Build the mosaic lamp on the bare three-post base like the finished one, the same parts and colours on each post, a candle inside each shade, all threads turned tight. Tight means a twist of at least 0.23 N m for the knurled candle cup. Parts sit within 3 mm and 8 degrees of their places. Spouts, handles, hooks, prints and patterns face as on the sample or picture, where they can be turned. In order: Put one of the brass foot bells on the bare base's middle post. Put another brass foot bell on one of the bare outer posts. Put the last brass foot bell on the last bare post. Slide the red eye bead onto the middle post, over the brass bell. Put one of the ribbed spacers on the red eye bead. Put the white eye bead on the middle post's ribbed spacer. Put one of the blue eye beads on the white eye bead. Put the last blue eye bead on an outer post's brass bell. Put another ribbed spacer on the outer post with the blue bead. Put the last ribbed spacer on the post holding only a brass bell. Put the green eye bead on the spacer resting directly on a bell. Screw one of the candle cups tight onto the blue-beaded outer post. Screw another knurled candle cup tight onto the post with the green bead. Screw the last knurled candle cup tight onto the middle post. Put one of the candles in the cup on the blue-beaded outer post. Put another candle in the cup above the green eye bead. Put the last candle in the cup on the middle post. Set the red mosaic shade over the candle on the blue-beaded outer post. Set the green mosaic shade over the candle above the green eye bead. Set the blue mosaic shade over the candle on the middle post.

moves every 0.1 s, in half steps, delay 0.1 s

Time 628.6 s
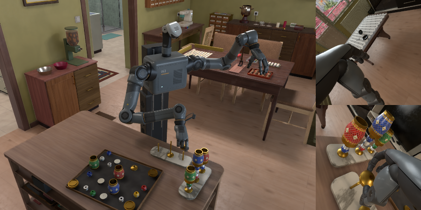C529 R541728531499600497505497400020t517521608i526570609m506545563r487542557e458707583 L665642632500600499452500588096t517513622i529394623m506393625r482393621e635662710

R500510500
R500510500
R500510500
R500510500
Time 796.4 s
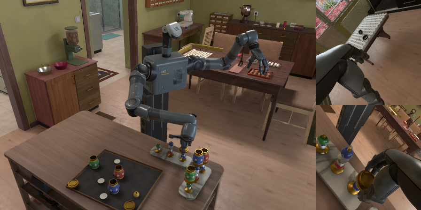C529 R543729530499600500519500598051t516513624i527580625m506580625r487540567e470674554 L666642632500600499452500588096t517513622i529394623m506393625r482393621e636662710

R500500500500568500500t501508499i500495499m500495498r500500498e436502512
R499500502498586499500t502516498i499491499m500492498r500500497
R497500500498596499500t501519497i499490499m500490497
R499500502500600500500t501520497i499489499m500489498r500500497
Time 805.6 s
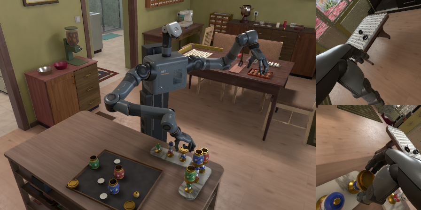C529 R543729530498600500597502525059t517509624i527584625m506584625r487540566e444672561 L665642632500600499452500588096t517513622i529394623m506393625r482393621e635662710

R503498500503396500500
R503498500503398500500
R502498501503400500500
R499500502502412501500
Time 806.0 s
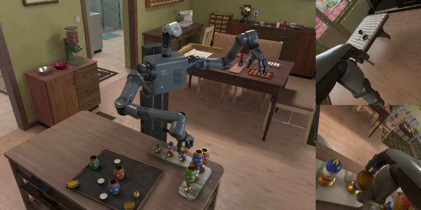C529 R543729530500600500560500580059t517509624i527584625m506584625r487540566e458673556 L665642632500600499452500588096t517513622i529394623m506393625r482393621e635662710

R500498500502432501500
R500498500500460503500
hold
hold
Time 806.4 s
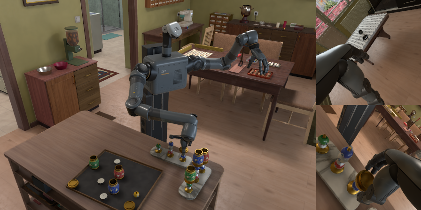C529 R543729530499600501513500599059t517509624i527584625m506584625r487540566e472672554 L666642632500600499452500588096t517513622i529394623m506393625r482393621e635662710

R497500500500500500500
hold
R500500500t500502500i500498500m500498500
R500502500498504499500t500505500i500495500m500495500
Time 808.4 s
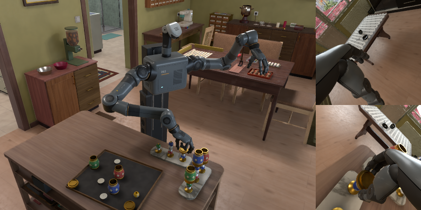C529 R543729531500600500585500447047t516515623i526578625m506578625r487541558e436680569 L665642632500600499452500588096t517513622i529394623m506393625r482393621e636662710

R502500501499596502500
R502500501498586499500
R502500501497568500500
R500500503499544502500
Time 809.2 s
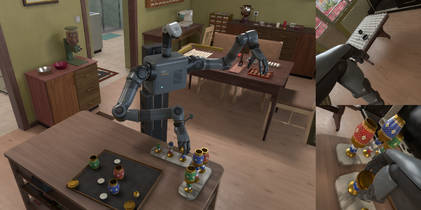C529 R543729531500600500521500402047t516515623i526578625m506578625r487542557e449694572 L665642632500600499452500588096t517513622i529394623m506393625r482393621e636662710

Rr500501499
R500498503t501509499i500495499m500495499
R500496503502496501500t500499500i500501500m500500501r500499500
R500496503502490501500m500501500r500499501
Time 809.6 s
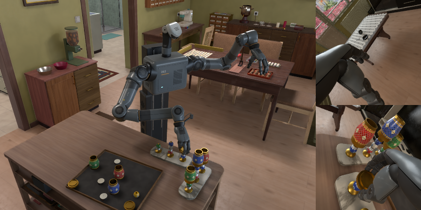C529 R543729531500600500522500403048t516515623i527579625m506579625r486543556e448694571 L666642632500600499452500588096t517513622i529394623m506393625r482393621e636662710

R502496501500482500500t500498500i500501500m500501500
R500498500500462500500t500498500i500501500m500502499
R499498502500436500500t500497500i500503500m500503499
R499500502500418500500t500496500i500504500m500504499r500499504e445442494
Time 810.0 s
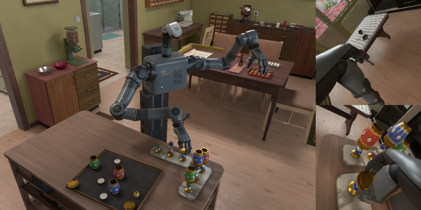C529 R543729531499600500543500410052t516512624i527581625m506582625r487542557e445691571 L666642632500600499452500588096t517513622i529394623m506393625r482393621e636662710

R497502500501406498500i500503500r500499505
R497500497501404498500t501498500m500501500r500499505
R498498496501406498500r500499505
R498498499500408500500r500499504
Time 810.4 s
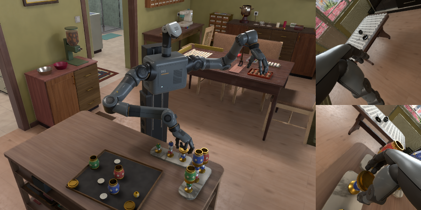C529 R543729531499600500591501459059t516509624i527584625m506585624r487541563e436678569 L665642632500600499452500588096t517513622i529394623m506393625r482393621e635662710

R498498499500410500500r500500503
R500498497501408498500
R501500498501404498500
R500498500503400500500
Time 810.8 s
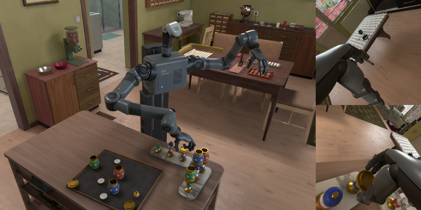C529 R543729531500600499593501536059t517509624i527584625m506584624r487540566e444670561 L665642632500600499452500588096t517513622i529394623m506393625r482393621e635662710

R502498501502398501500
R502498501502404501500
R502500501502422501500
R500498500502442501500
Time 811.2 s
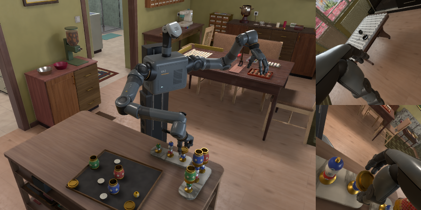C529 R543729531501600499555500584059t517509624i527584625m506584624r487540566e457672556 L666642632500600499452500588096t517513622i529394623m506393625r482393621e635662710

R499500502502470501500
hold
hold
hold
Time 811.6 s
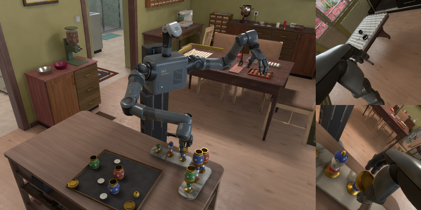C529 R543729531501600500538499593059t517509624i527584625m506584624r487540566e465672555 L666642632500600499452500588096t517513622i529394623m506393625r482393621e635662710

R500498500499502502500t500504500i500496500m500496500
R500498500499504502500t500505500i500495500m500495500
R498500499497506500500t500505500m500495500
Rt500504500i500495500m500495500
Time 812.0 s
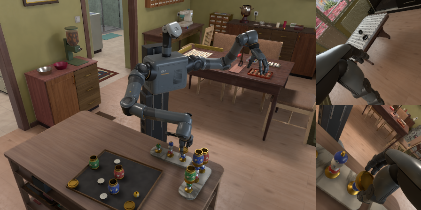C529 R543729531500600500540500592052t517512624i527580625m506581624r487540566e464672555 L666642632500600499452500588096t517513622i529394623m506393625r482393621e635662710

Rt500499500i500495500m500495500
R500504500t501508499m500496499
R500510500t502524496i499490498m500490497r500500498
R498514499t503538490i499483496m500484495r500500497
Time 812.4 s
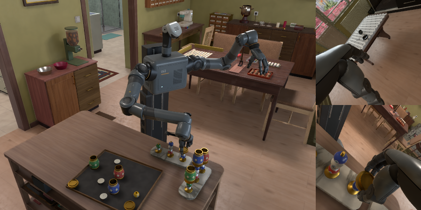C529 R543729531500600499541501591048t517514623i526578625m506578624r487540566e464672555 L666642632500600499452500588096t517513622i529394623m506393625r482393621e635662710

R498514499t504539489i499482496m500483495
Rt504540488i498480496m500481495r500500497
R500514500502504501500r500500497
R500514500502514501500
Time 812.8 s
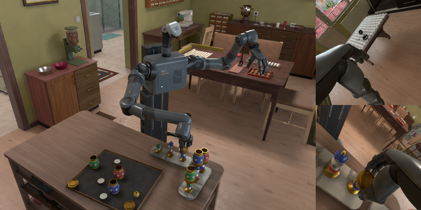C529 R543729531500600499541501591046t516515623i526577624m506577624r487541563e464672555 L665642632500600499452501588096t517513622i529394623m506393625r482393621e635662710

R500514500502524501500r500500497
R500514500500534500500
R500516500500544500500
R500514500503554500500r500501498
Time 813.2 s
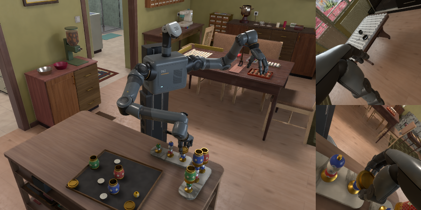C529 R543729531500600498559501581046t516515623i526577624m506577624r487541559e460673556 L665642632500600499452500588096t517513622i529394623m506393625r482393621e635662710

R498514499503562500500
R498514499500564500500
R500514500500564500500t505539488r500501499
R500516500501564498500
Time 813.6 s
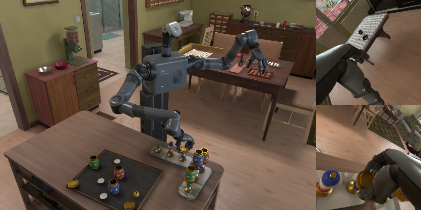C529 R543729531500600498588501547046t516515623i526577624m506578624r487542558e448673560 L665642632500600499452500588096t517513622i529394623m506393625r482393621e635662710

R498516499503564500500
R500516500503562500500
R500516500500562500500
R499516502500562500500
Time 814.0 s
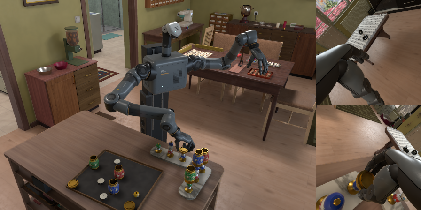C529 R543729531499600498600500496046t516515623i526577624m506577624r487542557e438672565 L665642633500600499452501588096t517513622i529394623m506393625r482393621e635662710

R499516502503564500500
R500516500503564500500
R499516502501564498500
R499516502500564500500
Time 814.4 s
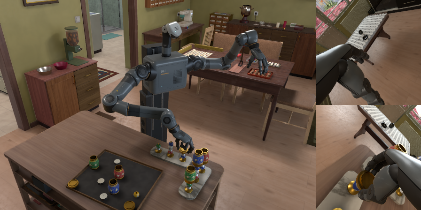C529 R543729531500600499590500456046t516515623i526577624m506578624r487542557e436676568 L665642632500600499452500588096t517513622i529394623m506393625r482393621e635662710

R500518500502564501500
R500518500502564501500
R500518500500564500500
R500516500500564500500
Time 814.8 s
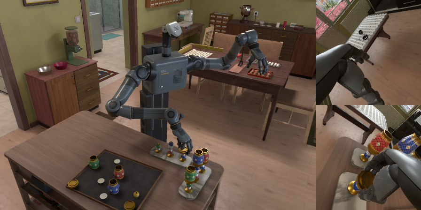C529 R543729531500600499559499419046t516515623i526577624m506578624r487542557e439686571 L665642633500600499452501588096t517513622i529394623m506393625r482393621e635662710

R500518500503564500500
R500518500502564501500
R500518500502562501500
R500518500502562501500
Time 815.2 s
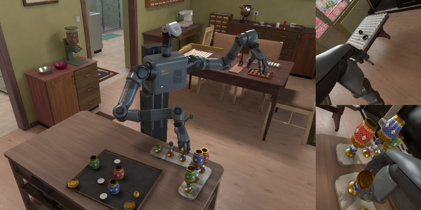C529 R543730531500600499510499401046t516516623i526577624m506578624r487542557e453697573 L665642632500600499452501588096t517513622i529394623m506393625r482393621e635662710

R500516500500562500500
R500516500500552500500
R500516500502536501500
R500516500502520501500
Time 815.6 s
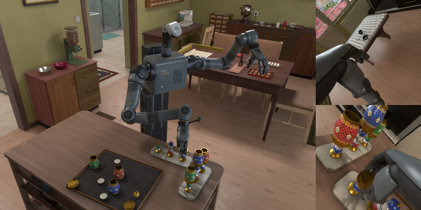C529 R543730531501600499473499404046t515516623i526578624m506578624r487542557e463703575 L665642632500600499452500588096t517513622i529394623m506393625r482393621e635662710

Rt507539488r500501499
hold
hold
R501498498502496501500t504526495i499487498m500487497
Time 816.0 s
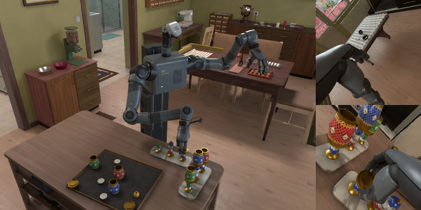C529 R543730531501600499470499405046t517516623i526578624m506578624r486543556e464703575 L665642632500600499452501588096t517513622i529394623m506393625r482393621e635662710

R502496501502492504500t500506500i500497500m500497500
R502496501502488504500t499499500i500501500m500501500
R500496503502484501500t499499500
R500498503500476500500t499499500i500502500m500502500
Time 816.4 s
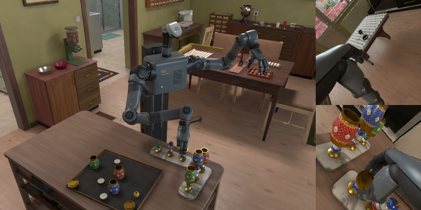C529 R543729531498600501478500402050t517513624i527580625m506580625r486543556e463702574 L666642632500600499452500588096t517513622i529394623m506393625r482393621e635662710

R500498503500464500500t499498500i500502500m500502500
R502500501501444498500t500493500i501506500m500506500r500499503
R500500500501424498500t500495500i501506500m500507500r500499505e424464495
R497500500501414498500t501498500i500503500m500505500r500499505
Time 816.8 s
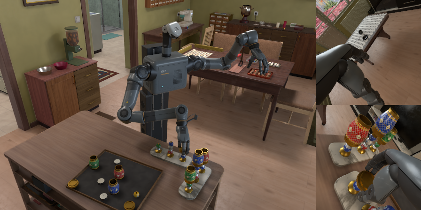C529 R543729531498600501511501401058t516509624i527584625m506584625r486543558e456700574 L666642632500600499452500588096t517513622i529394623m506393625r482393621e635662710

R497500500501414498500i500499500m500499500r500499505
R497500500501414498500r500499505
R498500499501414498500r500499504e452440487
R500498500501414498500r500499503
